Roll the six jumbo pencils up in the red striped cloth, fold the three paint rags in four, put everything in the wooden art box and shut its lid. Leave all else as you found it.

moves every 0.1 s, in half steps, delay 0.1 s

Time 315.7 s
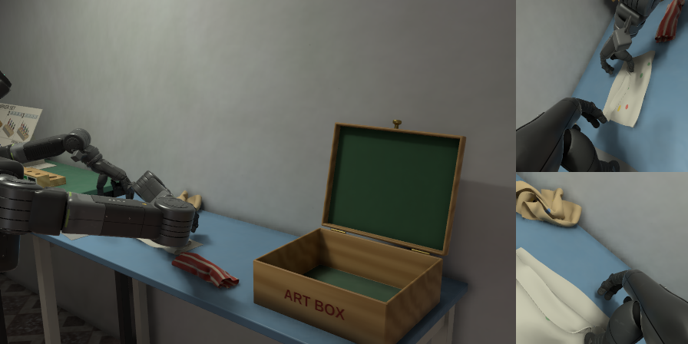C514 R441641643509599510563487577059t515510624i524584625m506584625r490540566l479539560e450598544 L385622663500600500400500491059t515490624i524416626m507416625r490459566l479461560e285588663

R512490509
R512492509
R511492511
R513492513
R513494513
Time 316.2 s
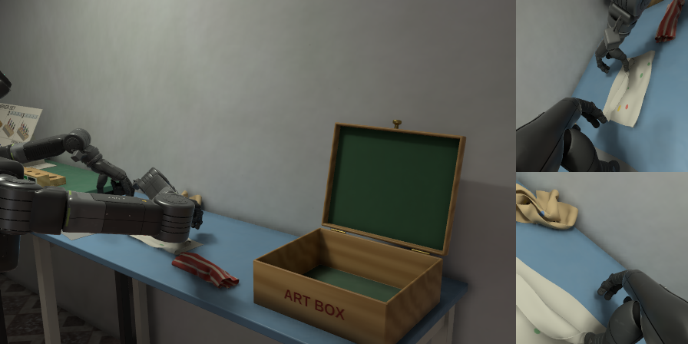C514 R445640646509599510563487576060t515510624i524584625m506584625r490540566l479539560e449596546 L385622663500600500400500491059t515490624i524416626m507416625r490459566l479461560e285588663

R515498513
R515500513
R514500512
R513500510
R512502509
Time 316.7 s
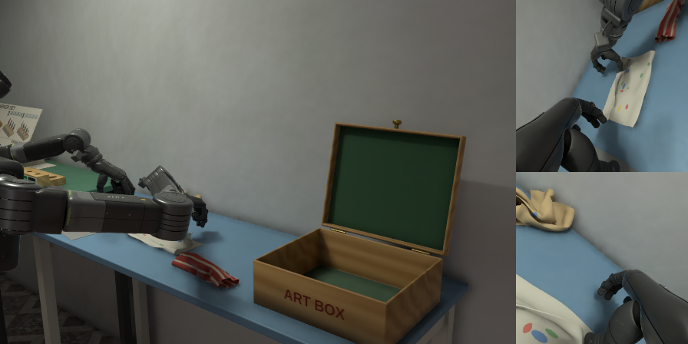C514 R448640649509599510563487577060t515510624i524584625m506584625r490540566l479539560e448596548 L385622663500600500400500491059t515490624i524416626m507416625r490459566l479461560e285588663

hold
R503498500
hold
hold
R503490500500494500500t500499500
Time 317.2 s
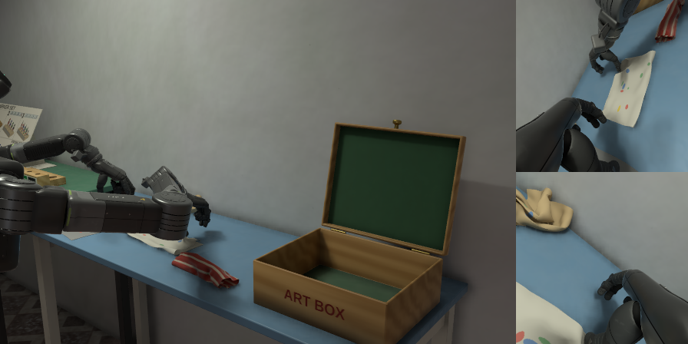C514 R450640651509599510563486577060t515510624i524584625m506584625r490540566l479539560e448596549 L385622663500600500400500491059t515490624i524416626m507416625r490459566l479461560e284588663

R506480505498486501500i500501500m500501500
R509466508500478503500
R506462508498472504500t500498500i500502500m500502500
R498468504497468502500
R489478499497466500500t500498500i500502500m500502500e508482491
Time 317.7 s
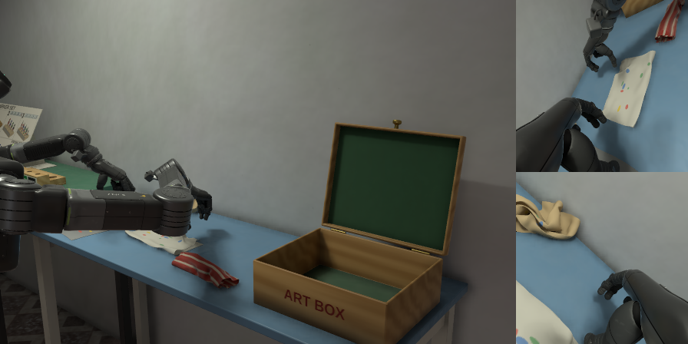C514 R451634653505599509547489587063t515508624i524586625m506586625r490540566l479539560e449592548 L385622663500600500400500491059t515490624i524416626m507416625r490459566l479461560e284588663

R481490492497466500500
R477496487497468500500t500498500i500502500m500502500
R473498488496468501500i500501500
R474498490496466501500t500498500i500502500m500502500
R474498490497466500500i500501500m500501500
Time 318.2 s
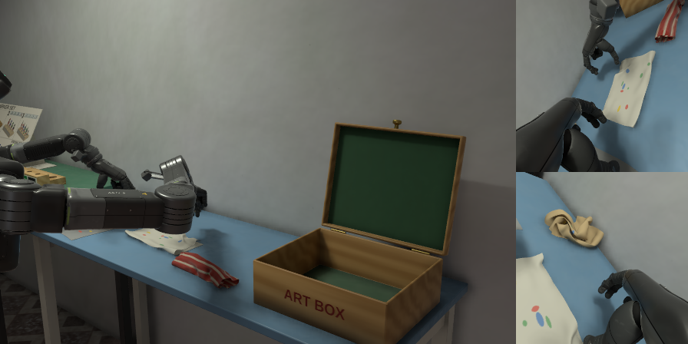C514 R445633651503600508523492597067t515506624i524588625m506588625r490540566l479539560e451590546 L385622663500600500400500491059t515490624i524416626m507416625r490459566l479461560e284588663

R476498488497468500500t500498500i500502500m500502500
R473498488497468500500m500501500
R473498488496468501500t500498500m500502500
R473500488496466501500i500501500m500501500
R474500490496466501500t500498500i500502500m500502500
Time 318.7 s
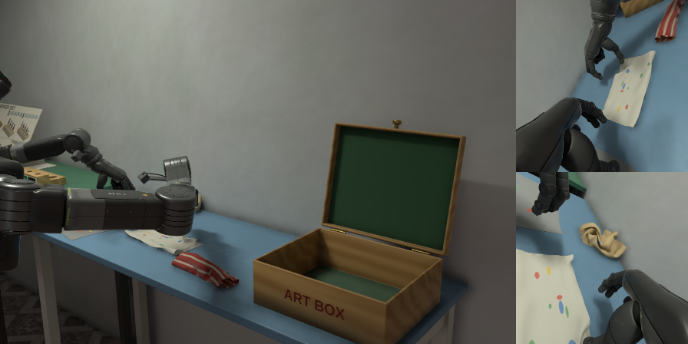C514 R438633648502600505491495600072t515503624i524590625m506590625r490540566l479539560e451591544 L385622663500600500400500491059t515490624i524416626m507416625r490459566l479461560e284588663

R474498490497468500500m500501500
R473498488497468500500t500498500i500502500m500502500e498498507
R473498488497466500500m500501500
R475498487496466501500t500498500i500501500m500502500
R476500488496468501500t500499500
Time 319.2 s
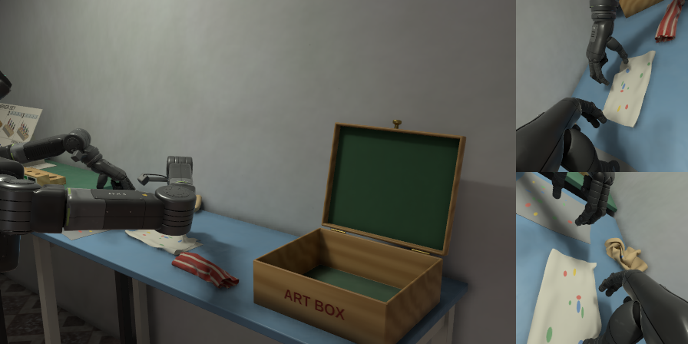C514 R432633646501600503463498593076t515501624i524592625m506592625r490540566l479539560e451591546 L385622663500600500400500491059t515490624i524416626m507416625r490459566l479461560e285588663

R476504488496468501500
R476508488497466500500
R479512489499466498500
R481516489499468498500
R483520491498470501500
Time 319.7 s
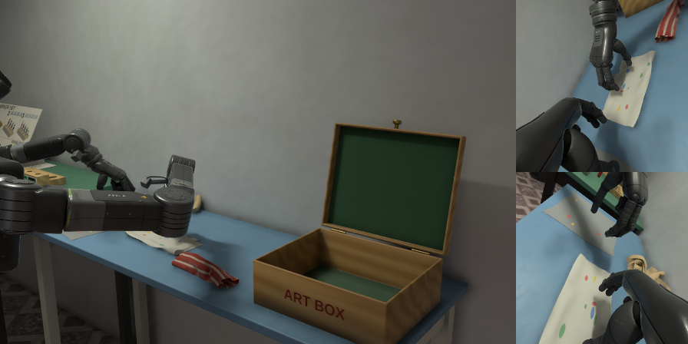C514 R427636643501600500438500579078t515501624i524593625m506593625r490540566l479539560e449594549 L385622663500600500400500491059t515490624i524416626m507416625r490459566l479461560e285588663

R484524492498476501500
R489526493500484500500
R496522495
R499518496500496500500
R500510497
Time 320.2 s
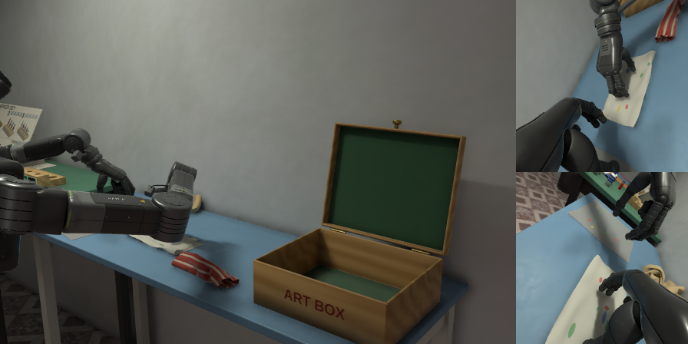C514 R425642642501600500429500570078t515501624i524593625m506593625r490540566l479539560e447597550 L385622663500600500400500491059t515490624i524416626m507416625r490459566l479461560e285588663

hold
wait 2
R499498498
R499502498
R499504498
R500504497
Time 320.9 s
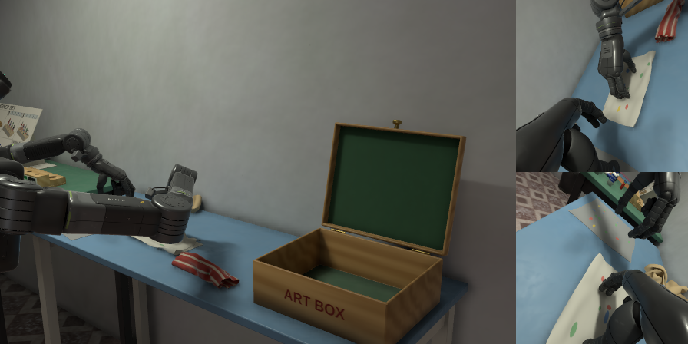C514 R424643642501600500428501570078t515501624i524593625m506593625r490540566l479539560e447598550 L385622663500600500400500491059t515490624i524416626m507416625r490459566l479461560e284588663

R500504497
R500506497
R500506497
R500506497
hold
R500506497i500501500
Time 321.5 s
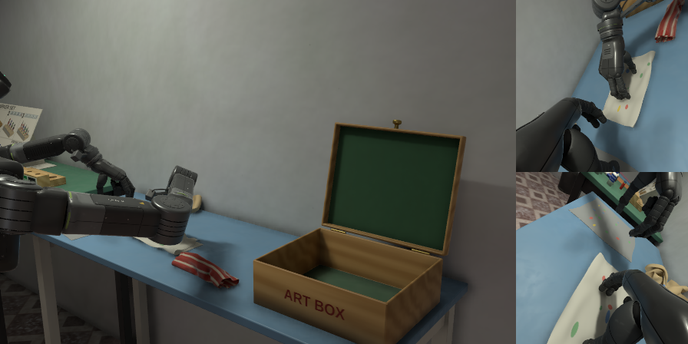C514 R424644642500600501428500570078t515500624i524593625m507593625r490540566l479539560e446599550 L385622663500600500400500491059t515490624i524416626m507416625r490459566l479461560e285588663

Rt500505500i499498500m500497500
Rt501513500i499494500m500493500r500500497l500501498
R500508497t501522500i499489501m499489500l500500497
R500506497i500490500m499489499r500500497l501500497
Rt500512500i500492500m500492500r500500497l501501497
Rt500505499i500493499m500495500r500500497l501501498
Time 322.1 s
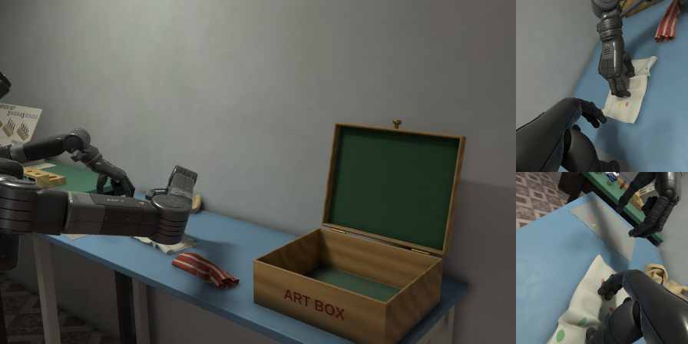C514 R424644642501600500428500570049t515519625i523583626m506581624r490540563l479539556e446598551 L385622663500600500400500491059t515490624i524416626m507416625r490459566l479461560e285588663

Rt500502499l500500499
Rt500496500i500501500m500502501r500500501l500499501
Rt500489501i500506501m500507501r500501504l500500503
Rt500488500i500507500m500508500r500500504l500500503
R501506494t500488500i501507500m500508500r500500502l500500503
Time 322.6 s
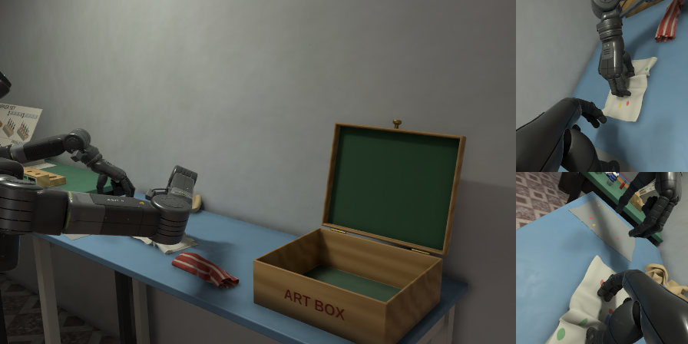C514 R424644643501600500428500570054t515514625i523583626m506582625r490540564l479540557e446598551 L385622663500600500400500491059t515490624i524416626m507416625r490459566l479461560e285588663

Rt500491499m500506500r500500502
Rt500493500i501503500r500500501
R499504498499500498500m500503501
Rt500505500i500499500m500499500
R498506497t501516500i499494500m500494500r500500498l500500499
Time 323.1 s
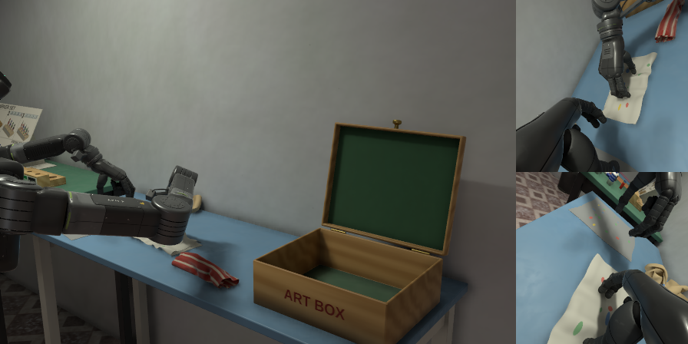C514 R425644642501600501428500570070t515503624i524588625m506587625r490540566l479539559e446598551 L385622663500600500400500491059t515490624i524416626m507416625r490459566l479461560e285588663

R499506496t501524499i499490500m500490499r500500497l500500497
Rt501523498i499488500m500489499r500500497l501500497
Rt501517497i500488499m500490499r500500497
Rt500507499i500490499m500493500r500500497l501501498
Rt499500500i500494499m500497500r500500498l500500499
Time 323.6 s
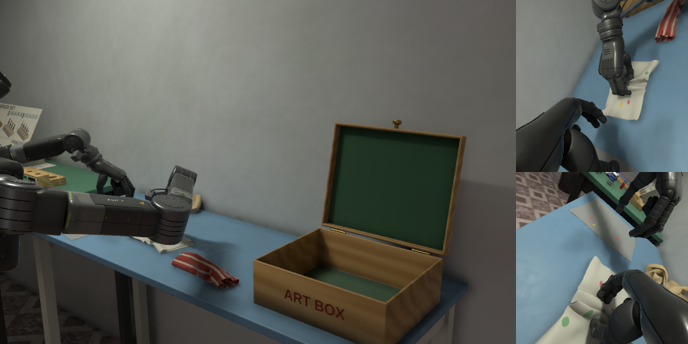C514 R424644643501600501428500570029t516530622i523575625m506573624r490540562l479540556e446599551 L385622663500600500400500491059t515490624i524416626m507416625r490459566l479461560e285588663

Rt499492502i500501501m500503501r500500501l500500501
Rt499485502i501506501m500508501
Rt500484501i501507501m500508501r500500502
Rt500486501i501508501r500500502l500500502
Rt500490500i500507500m500504500r500500502
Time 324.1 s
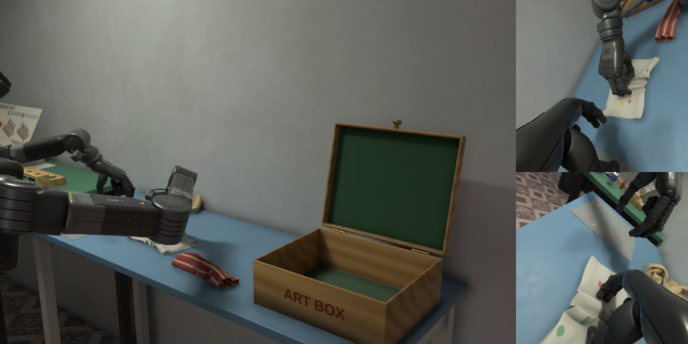C514 R424644642501600501428500570047t515516624i523577625m506579625r490540563l479540557e446598550 L385622663500600500400500491059t515490624i524416626m507416625r490459566l479461560e285588663

Rt500493500m500503501r500500502l500500502
Ri500505500r500500502
Rt500505500i500499500m500499500
Rt501516499i500493500m500495499r500501499l500500499
Rt501524497i500489499m500491498r500500497l500500497
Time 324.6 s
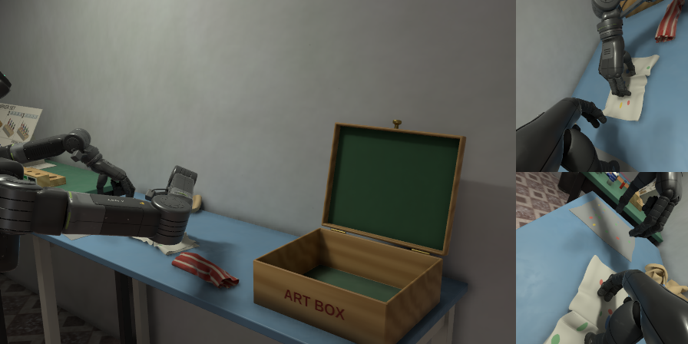C514 R424644642501600501428500570055t515511624i523582625m506581625r490540566l479540559e446598550 L385622663500600500400500491059t515490624i524416626m507416625r490459566l479461560e285588663

Rt502523496i499488499m500491498
Ri499489499m500492499r500500497l501501498
Rt500504500i500493500r500500497l501501498
R502506496t499498501i500497500m500498501
Rt499491503i501502501m500503502r500500501l501499501
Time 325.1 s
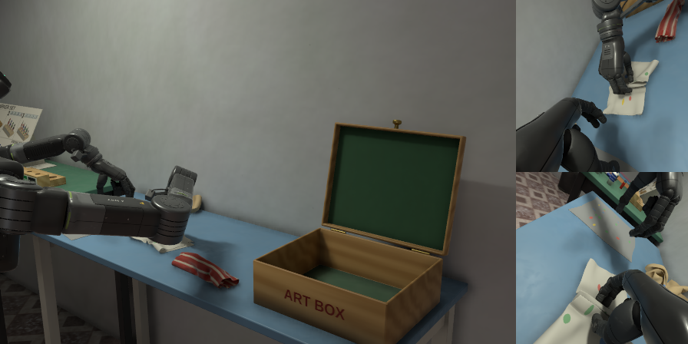C514 R424644643501600501428500570019t516535622i523568624m506569623r491540561l479541555e446599551 L385622663500600500400500491059t515490624i524416626m507416625r490459566l479461560e285588663

Rt499486503i501506501m500506502l500499504
Rt499486502i501507501m500506501
Rt499487501i501508501m500505501r499500502l500500503
Rt500489501m500504501
Rt500492501i500506501r500500502
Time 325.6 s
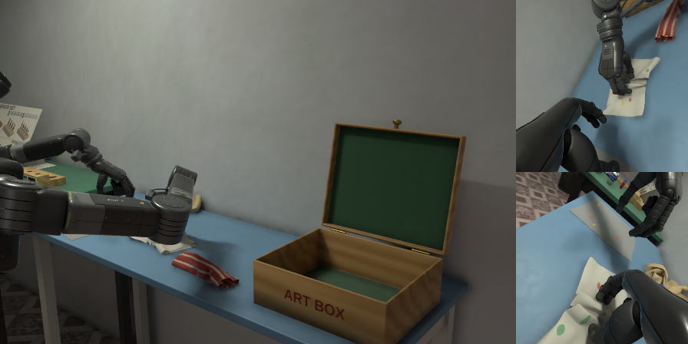C514 R425644642501600500428500570041t515519624i524574625m506575625r490540564l479540559e446598551 L385622663500600500400500491059t515490624i524416626m507416625r490459566l479461560e285588663

Rr500500502
Rt501505500i500499500m500499500
R499506496t501515498i500494499m500494499r500500499l500500498
Rt502523495i499490498m500491497r500500497
Rt502522494i499489498m500490497l500500497
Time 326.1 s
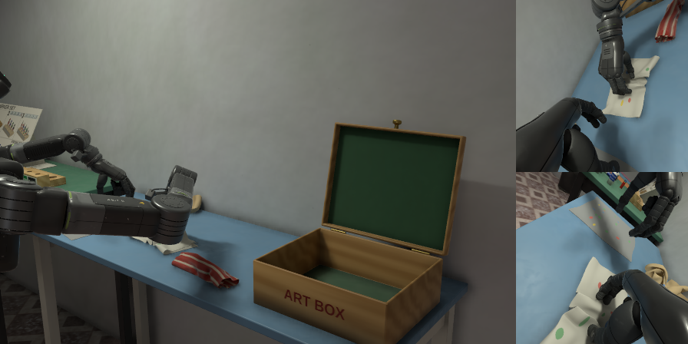C514 R424644642501600500428501570033t515524624i523572625m506572625r490540565l479540558e446598551 L385622663500600500400500491059t515490624i524416626m507416625r490459566l479461560e285588663

Rt501515496i499491499m500492498r500500497
R502504496t500503500i500496500m500497500r500500497l501501498
Rt499497502m500500501l501501498
R502506496t499495503i501500501m500500502r500500497l501501498
Rt499495502m500500501l500500498
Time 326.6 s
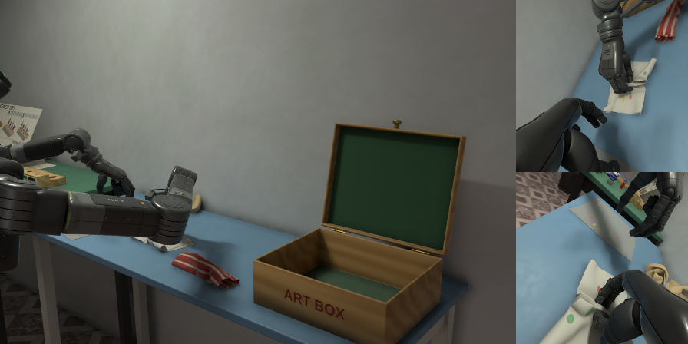C514 R424644642501600500428500570011t516538621i523564624m506565623r490540560l479541555e446598551 L385622663500600500400500491059t515490624i524416626m507416625r490459566l479461560e285588663

Rt500496502m500500501r500501498l500500498
R501508494t500496501i500501501r500501500l500500499
Rt500493502i500503501m500502501r500500503l500500502
Rt499490502i500505501m500504501l501499506
Rt500490502i501506501m500505501r500500507l500499505
R502508496t500490501i501506501l500499504
